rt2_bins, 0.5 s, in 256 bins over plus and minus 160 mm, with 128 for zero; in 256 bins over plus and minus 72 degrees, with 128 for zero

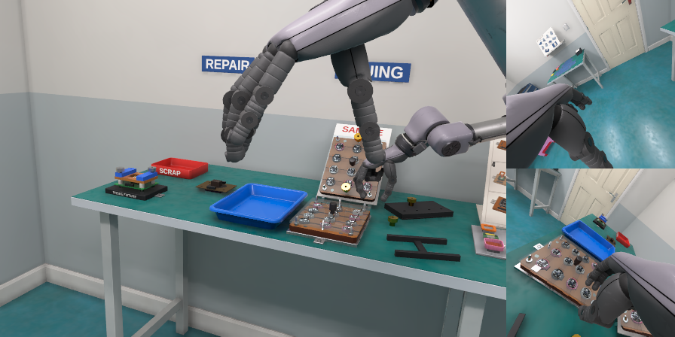R 350 -452 87, 3 1 -100, 94 -35 3, 36, tips 15 21 124, 23 72 126, 5 73 125, -11 41 65, -27 38 59. L 579 259 348, 0 0 -100, -100 0 0, 96, tips 15 12 123, 26 -105 124, 5 -106 125, -16 -106 122, -40 -102 103. Base. Camera 604 625 421, 6 -97 -25, -100 -7 4

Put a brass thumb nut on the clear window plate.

0 86 122 108 127 130 128 158 128 128 128 128 128 128 128 128 128 128 127 129 128 128 128 128 128 128 128 128 128 0 128 128 128 128 128 128 128 128 128 128 128 128 128 128 128 128 128 128
